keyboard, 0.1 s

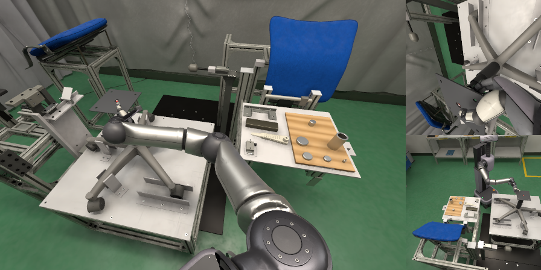R -318 407 503, -46 -19 86, 4 97 24, 34, tips 13 16 104, 18 62 105, 3 62 105, -11 63 102. Base. Head -35 48. Camera 580, 0 74 67, 100 0 0

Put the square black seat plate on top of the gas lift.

> d7 s13
